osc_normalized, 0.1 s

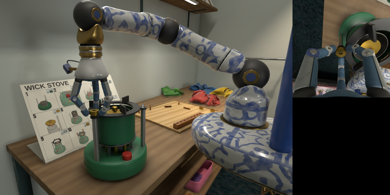R 376 423 226, -1 1 -100, -26 -97 -1, 31, tips 0 -24 146, 20 12 147, -21 12 146. Base. Camera -51 717 394, 60 -76 -25, -78 -63 1

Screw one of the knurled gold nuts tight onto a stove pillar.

[-0.002, -0.001, -0.001, -0.003, 0.003, -0.015, 0.56, 0.000, 0.006, 0.000, 0.000, 0.000, 0.000, 0.000, 0.000, 0.000, 0.000, 0.000, 0.000]
